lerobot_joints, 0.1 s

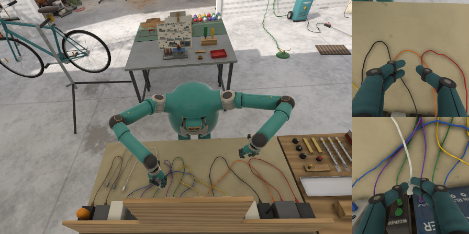R joints 116 68 -99 98 105 -69 -37, 531 -216 961, 10 5 -99, 5 100 6, 5, tips 0 -12 145, 12 9 146, -12 11 147. L joints 101 92 -79 116 115 -92 -44, 371 310 994, -22 -5 -98, -1 100 -5, 22, tips 0 20 146, 12 -18 147, -12 -19 146. Torso joints 450. Base. Camera 974 -5 2038, -67 -9 -74, -2 99 -10
{"right_j1.pos": 115.7, "right_j2.pos": 68.3, "right_j3.pos": -99.3, "right_j4.pos": 97.7, "right_j5.pos": 104.7, "right_j6.pos": -69.2, "right_j7.pos": -37.1, "right_grip.pos": 4, "right_thumb_x.pos": 0.0, "right_thumb_y.pos": -12.1, "right_thumb_z.pos": 144.7, "right_index_x.pos": 11.5, "right_index_y.pos": 8.6, "right_index_z.pos": 146.3, "right_middle_x.pos": -11.5, "right_middle_y.pos": 11.1, "right_middle_z.pos": 146.7, "left_j1.pos": 101.5, "left_j2.pos": 91.6, "left_j3.pos": -79.1, "left_j4.pos": 115.9, "left_j5.pos": 114.5, "left_j6.pos": -91.5, "left_j7.pos": -43.9, "left_grip.pos": 17, "left_thumb_x.pos": 0.0, "left_thumb_y.pos": 20.1, "left_thumb_z.pos": 145.8, "left_index_x.pos": 11.5, "left_index_y.pos": -18.3, "left_index_z.pos": 146.7, "left_middle_x.pos": -11.5, "left_middle_y.pos": -18.7, "left_middle_z.pos": 146.5, "t1.pos": 450.3, "forward.pos": 0.0, "left.pos": 0.0, "turn_left.pos": 0.0}

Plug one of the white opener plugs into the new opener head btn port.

{"right_j1.pos": 116.6, "right_j2.pos": 60.3, "right_j3.pos": -98.7, "right_j4.pos": 95.0, "right_j5.pos": 105.3, "right_j6.pos": -68.3, "right_j7.pos": -34.1, "right_grip.pos": 0, "right_thumb_x.pos": 0.0, "right_thumb_y.pos": 7.5, "right_thumb_z.pos": 134.2, "right_index_x.pos": 11.5, "right_index_y.pos": -6.8, "right_index_z.pos": 139.0, "right_middle_x.pos": -11.5, "right_middle_y.pos": -6.1, "right_middle_z.pos": 139.2, "left_j1.pos": 101.5, "left_j2.pos": 91.7, "left_j3.pos": -79.0, "left_j4.pos": 116.0, "left_j5.pos": 114.6, "left_j6.pos": -91.5, "left_j7.pos": -43.9, "left_grip.pos": 17, "left_thumb_x.pos": 0.0, "left_thumb_y.pos": 20.2, "left_thumb_z.pos": 145.8, "left_index_x.pos": 11.5, "left_index_y.pos": -18.5, "left_index_z.pos": 146.7, "left_middle_x.pos": -11.5, "left_middle_y.pos": -18.2, "left_middle_z.pos": 146.6, "t1.pos": 450.3, "forward.pos": 0.0, "left.pos": 0.0, "turn_left.pos": 0.0}
